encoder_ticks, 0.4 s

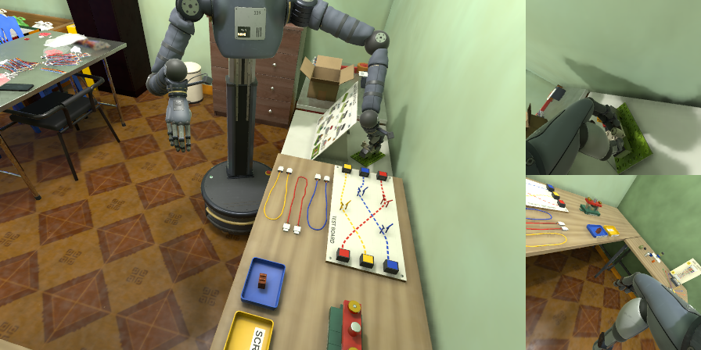R joints 11 30 -7 121 23 -90 21, 497 -269 261, 0 0 -100, 100 0 0, 96, tips 15 -12 123, 21 106 124, 4 106 125, -13 107 122, -28 104 102. L joints 69 59 -117 77 -116 80 -30, 393 548 88, -9 4 -100, 46 -89 -8, 20, tips 15 -29 125, 24 -65 125, 6 -65 125, -10 -41 64, -22 -39 58. Torso joints 795. Base. Camera 1345 -195 845, -72 18 -67, 18 98 7
2177,2384,1964,3429,2306,1028,2282,96,15,-12,123,21,106,124,4,106,125,-13,107,122,-28,104,102,2830,2722,718,2923,728,2955,1703,20,15,-29,125,24,-65,125,6,-65,125,-10,-41,64,-22,-39,58,795,0,0,2048

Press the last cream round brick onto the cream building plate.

2177,2385,1965,3430,2306,1029,2282,96,15,-12,123,21,106,124,4,106,125,-13,107,122,-28,104,102,2846,2737,720,2948,725,2973,1703,20,15,-30,125,24,-64,125,6,-65,125,-10,-40,66,-21,-39,59,795,0,0,2048
